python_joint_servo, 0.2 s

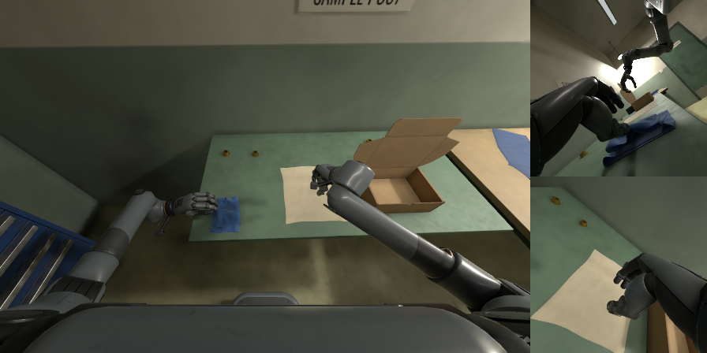R joints 6 51 -34 129 16 -73 55, 496 -195 157, 1 2 -100, 100 1 1, 36, tips 17 21 123, 26 73 124, 6 73 125, -15 74 120. L joints 8 37 -9 66 135 -88 -107, 452 211 62, 12 -83 -54, -7 53 -84, 30, tips 17 -23 123, 26 -70 125, 6 -70 125, -15 -70 121. Torso joints 743. Base. Head 0 52. Camera 125 0 691, 61 0 -79, 0 -100 0
right.servo_j([0.110, 0.896, -0.592, 2.257, 0.272, -1.276, 0.953])
right.gripper.move(0.036)
right.move_thumb(0.017, 0.021, 0.123)
right.move_index(0.026, 0.073, 0.124)
right.move_middle(0.006, 0.073, 0.125)
right.move_ring(-0.015, 0.074, 0.120)
left.servo_j([0.134, 0.642, -0.163, 1.159, 2.350, -1.543, -1.872])
left.gripper.move(0.030)
left.move_thumb(0.017, -0.023, 0.123)
left.move_index(0.026, -0.070, 0.125)
left.move_middle(0.006, -0.070, 0.125)
left.move_ring(-0.015, -0.070, 0.121)
torso.move(0.743)
base.move(0.000, 0.000, 0.000)
head.move(0.001, 0.909)

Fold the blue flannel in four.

right.servo_j([0.109, 0.897, -0.592, 2.258, 0.272, -1.276, 0.954])
right.move_thumb(0.017, 0.020, 0.123)
right.move_middle(0.006, 0.073, 0.124)
left.servo_j([0.101, 0.698, -0.158, 1.245, 2.330, -1.499, -1.829])
left.gripper.move(0.031)
left.move_index(0.025, -0.070, 0.125)
left.move_middle(0.006, -0.070, 0.124)
left.move_ring(-0.014, -0.070, 0.121)
